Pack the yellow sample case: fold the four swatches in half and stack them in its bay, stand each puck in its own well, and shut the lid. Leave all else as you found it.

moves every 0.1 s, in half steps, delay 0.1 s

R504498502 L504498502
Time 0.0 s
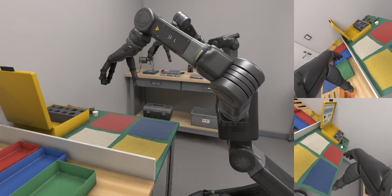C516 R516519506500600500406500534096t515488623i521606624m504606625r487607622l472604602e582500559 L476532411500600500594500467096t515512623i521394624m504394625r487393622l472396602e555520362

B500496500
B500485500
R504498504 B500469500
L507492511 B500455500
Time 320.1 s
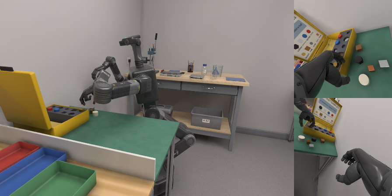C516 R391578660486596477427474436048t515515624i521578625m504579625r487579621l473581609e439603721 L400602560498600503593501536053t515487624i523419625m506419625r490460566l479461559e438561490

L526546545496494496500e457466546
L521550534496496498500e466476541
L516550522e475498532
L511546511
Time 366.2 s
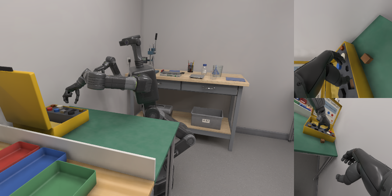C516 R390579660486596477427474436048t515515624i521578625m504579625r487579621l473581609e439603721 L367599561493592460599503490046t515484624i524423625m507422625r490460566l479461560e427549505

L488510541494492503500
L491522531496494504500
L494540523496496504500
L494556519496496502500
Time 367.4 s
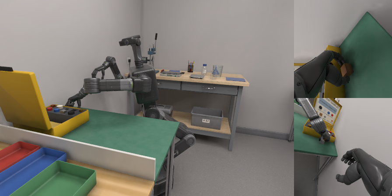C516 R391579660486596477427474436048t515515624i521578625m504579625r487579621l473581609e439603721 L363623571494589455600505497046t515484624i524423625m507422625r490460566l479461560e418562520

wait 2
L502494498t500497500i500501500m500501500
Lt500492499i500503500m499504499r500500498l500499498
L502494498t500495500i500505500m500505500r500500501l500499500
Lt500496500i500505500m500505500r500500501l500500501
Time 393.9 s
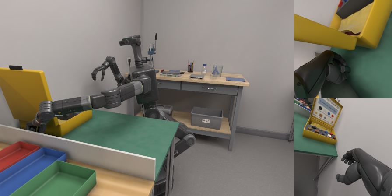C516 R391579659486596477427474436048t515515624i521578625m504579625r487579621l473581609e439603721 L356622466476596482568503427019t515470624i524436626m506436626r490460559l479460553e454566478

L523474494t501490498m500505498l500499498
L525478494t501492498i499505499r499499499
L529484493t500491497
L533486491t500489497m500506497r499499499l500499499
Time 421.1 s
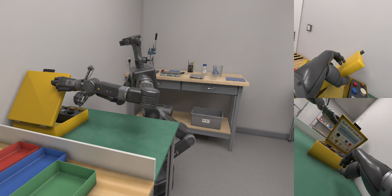C516 R373612583475570433476428434006t515536625i521557625m504558625r487558621l472560609e435630683 L379558507439542567579543545048t515485624i524422625m506422625r490460566l479461560e502562467

R509492527 L509514529486502503500
R509492527 L509516529486502503500
R510492523 L509518529485502505500
R508492521502500500500 L509518529485502505500t500500501
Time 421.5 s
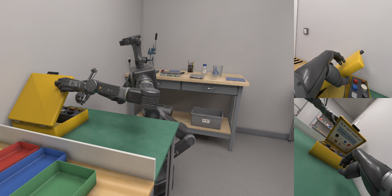C516 R375610588475570434475429434006t515536625i521557625m504558625r487558621l472560609e436630688 L381562512439547563578549539048t515485624i524422625m506422625r490460566l479461560e503563467

R505494513 L509518527483502504500
L509518527483500504500t500500501
L509520527483500504500
L509520527483502504500t500499500
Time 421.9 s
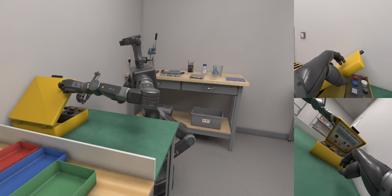C516 R375610590475571434475430434006t515536625i521557625m504558625r487558621l472560609e436629689 L382567517437552558576556533050t515486625i524422625m506422625r490460566l479461560e503563467

L507522525483502504500
L507524525483502504500m500499500
L507524525483502504500
L507524525484502502500t500498499
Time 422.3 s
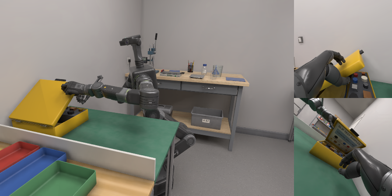C516 R375610590475571434475430434006t515536625i521557625m504558625r487558621l472560609e436629689 L384572521437556553575561525050t515486625i524422625m506421625r490460566l479461560e502563467

L508524523484502502500
L508526523484502502500i500499500
L506526521483500504500
L506524519485500505500
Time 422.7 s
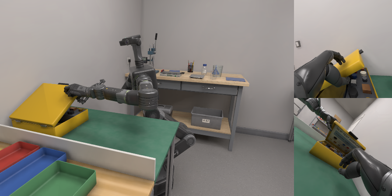C516 R375610590475571434475430434006t515536625i521557625m504558625r487558621l472560609e436629689 L385578525436561547574565517049t515485624i524421625m506421625r490460566l479461560e501564467

L506524517485502505500t500499500
L506526517486502503500
L504526517484502502500
L505524515486500503500
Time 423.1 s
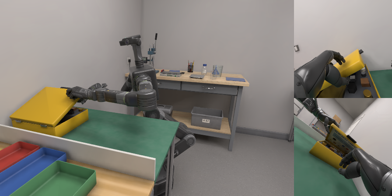C516 R375610590475571434475430434006t515536625i521557625m504558625r487558621l472560609e436629689 L385585528434564540572569508050t515486624i524421625m506421625r490460566l479461560e499565467

L505524513486500503500t500499500
L505524513488500503500
L505522513488502503500
L505520513488502503500
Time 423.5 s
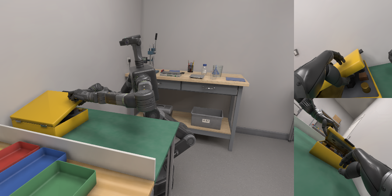C516 R375610590475571434475430434006t515536625i521557625m504558625r487558621l472560609e436629689 L386589530433566535571570503050t515486624i524421625m506421625r490460566l479461560e497566467

L503518510488500501500
L503518508490500501500e490498499
L503518508490500501500e492494497
L503516506490500503500t500499500m500499500e494500499
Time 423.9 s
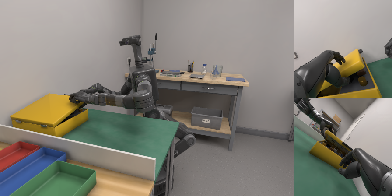C516 R375610590475571434475430434006t515536625i521557625m504558625r487558621l472560609e436629689 L386594532433568530570571497050t515486624i524421625m506421625r490460566l479461560e495566467

L503514506492500501500t500499501
L501512506494502501500
L502506504
L502502502498500500500
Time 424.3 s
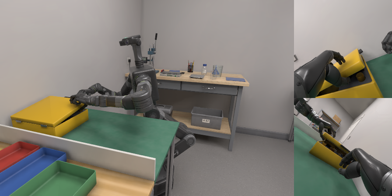C516 R375610590475571434475430434006t515536625i521557625m504558625r487558621l472560609e436629689 L387597532432568527569572493052t515488625i524421625m506420625r490460566l479461560e494567467

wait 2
Lt500497499
hold
R500498504 Lt500496499
R499500506
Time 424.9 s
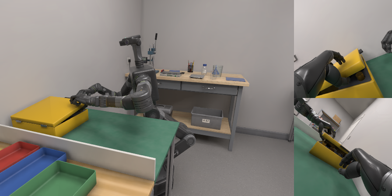C516 R375610590475571434475430434006t515536625i521557625m504558625r487558621l472560609e436629689 L387597532432568527569572494052t515487624i524421625m506420625r490460566l479461560e494567467

hold
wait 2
L504500502
L506502503
L508504501
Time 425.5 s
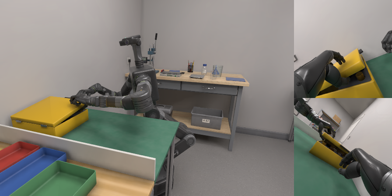C516 R375610590475571434475430434006t515536625i521557625m504558625r487558621l472560609e436629689 L387597532432568527569572493051t515486624i524421625m506420625r490460566l479461560e495567467

L510504499t500497500
L512504499
L514502499t500498500
L514500497
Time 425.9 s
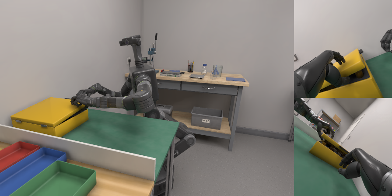C516 R375610590475571434475430434006t515536625i521557625m504558625r487558621l472560609e436629689 L389599532432568527569572493049t515485624i524421625m506420625r490460566l479461560e496567467

L514498497
L512496497t500499500
L512496497
L512498497
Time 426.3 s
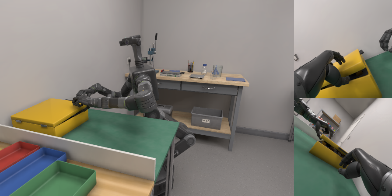C516 R375610590475571434475430434006t515536625i521557625m504558625r487558621l472560609e436629689 L391599531432568527569572494050t515486624i524421625m506420625r490460566l479461560e500566467

L514500499t500499500
L514500499t500501500
L512500499
L512500497
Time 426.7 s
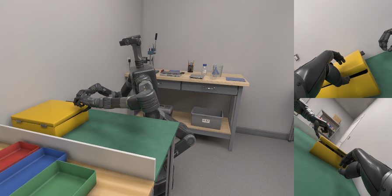C516 R375610590475571434475430434006t515536625i521557625m504558625r487558621l472560609e436629689 L393599530432568527569572493049t515485624i524421625m506420625r490460566l479461560e502566467

L512498497t500501500
L508498499
hold
hold
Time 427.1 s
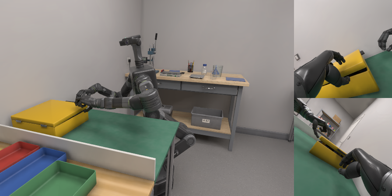C516 R375610590475571434475430434006t515536625i521557625m504558625r487558621l472560609e436629689 L395599529432568527569572493050t515486624i524421625m506420625r490460566l479461560e504565468

hold
hold
R500484496504504498500
R497470490510506497500
R496458483515506495500
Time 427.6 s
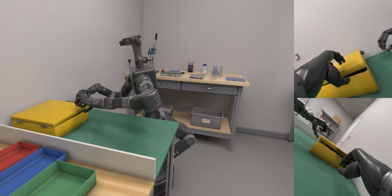C516 R375608589474572436474431433006t515536625i521557625m504558625r487558621l472560609e434628688 L395599530432568527569572493050t515486624i524421625m506420625r490460566l479461560e504565468

R496456481515506493500
R494454477517508492500
R493456475519508492500
R491458473519508490500
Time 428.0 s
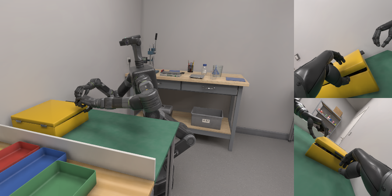C516 R373600585475581446467441427006t515536625i521557625m504558625r487558621l472560609e422623680 L395599529432568527569572493050t515486624i524421625m506420625r490460566l479461560e504565468

R489462471519510490500
R489468467521510490500
R488474463521512490500e450456437
R486480456521512488500
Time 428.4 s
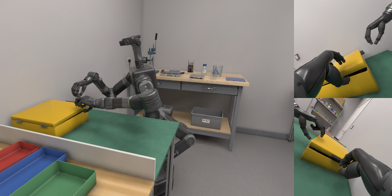C516 R371594579479589460458455421006t515536625i521557625m504558625r487558621l472560609e411614669 L395599529432568527569572493050t515486624i524421625m506420625r490460566l479461560e504565468

R485486450524512486500e452440437
R481488448524514484500e449422445
R481488446524514484500e455414447
R481490448522514486500e465418446
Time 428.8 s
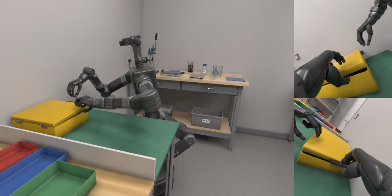C516 R367592569486596478446473420006t515536625i521557625m504558625r487558621l472560609e401599656 L395599529432568527569572494050t515486624i524421625m506420625r490460566l479461560e504566468

R483492448519512488500e478432439
R485494454513510491500e490454443
R488496461509506495500
R489502469
